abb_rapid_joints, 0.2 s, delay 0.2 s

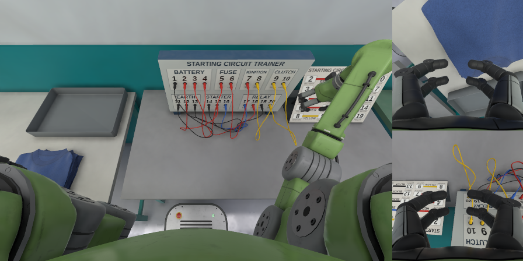R joints 33 -5 88 45 67 -152 -58, 489 -443 1105, 21 -7 -98, 0 100 -7, 33, tips 18 -25 130, 18 24 130, -18 24 130, -18 -24 131. L joints 72 0 78 26 135 134 -57, 247 643 977, 7 -3 -100, 44 90 0, 33, tips 18 25 131, 18 -24 131, -18 -24 131, -18 24 131. Torso joints 764. Base. Head 0 60. Camera 99 1 1594, 50 0 -87, 0 -100 0
T_ROB_R: MoveAbsJ [32.9,-5.2,87.7,44.5,67.3,-152.3,-57.8], vmax, fine, tool0;
T_ROB_R: g_MoveTo 33.1;
T_ROB_R: Set_thumb [18.0,-24.9,130.3];
T_ROB_R: Set_index [18.4,24.2,130.5];
T_ROB_R: Set_middle [-18.4,24.1,130.1];
T_ROB_R: Set_ring [-18.4,-24.2,130.6];
T_ROB_L: MoveAbsJ [71.8,0.4,78.4,26.3,135.0,133.7,-56.5], vmax, fine, tool0;
T_ROB_L: g_MoveTo 32.7;
T_ROB_L: Set_thumb [18.3,24.6,130.6];
T_ROB_L: Set_index [18.4,-24.1,130.6];
T_ROB_L: Set_middle [-18.4,-24.5,130.8];
T_ROB_L: Set_ring [-18.4,24.3,131.0];
Set_torso [764.2];
Set_base [0.0,0.0,0.0];
Set_head [0.1,60.0];

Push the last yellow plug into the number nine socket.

Stop;
